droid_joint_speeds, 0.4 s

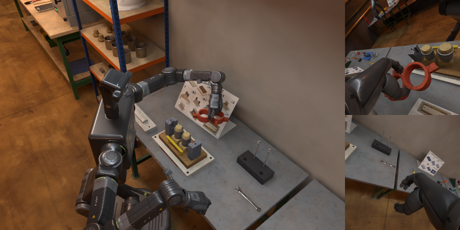R joints 82 91 -54 116 97 -77 10, 375 -391 1163, 0 0 -100, 95 31 0, 50, tips 15 14 124, 23 79 126, 6 80 126, -10 40 66, -22 39 59. L joints 87 46 -70 75 117 -91 -65, 498 227 1094, 1 1 -100, 13 99 1, 43, tips 15 -19 124, 23 -74 125, 7 -80 125, -10 -43 56, -22 -42 50. Torso joints 341. Base. Camera 299 -924 2185, -2 72 -69, 100 2 0

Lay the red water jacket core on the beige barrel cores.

[0.00, 0.00, 0.00, 0.00, 0.00, 0.00, 0.00, 0.48, 0.000, 0.000, 0.000, 0.000, 0.000, 0.000, 0.000, 0.000, 0.000, 0.000, 0.000, 0.000, 0.000, 0.000, 0.000, -0.06, 0.27, 0.05, 0.69, 0.23, -0.22, -0.20, 0.70, 0.000, 0.000, 0.000, 0.000, 0.000, 0.000, 0.000, 0.000, 0.000, 0.000, 0.000, 0.000, 0.000, 0.000, 0.000, 0.001, 0.000, 0.000, 0.000]
